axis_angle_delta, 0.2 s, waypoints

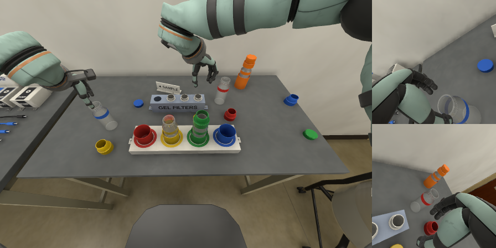R 554 -58 173, -1 0 -100, 52 -86 0, 44, tips 13 11 104, 18 68 105, 4 68 105. L 483 323 153, 0 -1 -100, -87 -49 1, 51, tips 13 -8 105, 18 -71 106, 4 -71 105. Base. Head 0 43. Camera 173 3 442, 59 0 -81, 0 -100 0

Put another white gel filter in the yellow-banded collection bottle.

right position: 1.8 0.4 -2.8; rotation: 0.02 -0.02 1.00 18.3; gripper: 4.4; thumb: 0.0 0.0 0.0; index: 0.0 0.0 0.0; middle: 0.0 -0.1 0.0
left position: 0.1 0.3 -0.4; rotation: 0.90 -0.37 0.22 0.3; gripper: 5.0; thumb: 0.0 0.0 0.0; middle: 0.0 0.0 0.0
base: 0.0 0.0 0.0
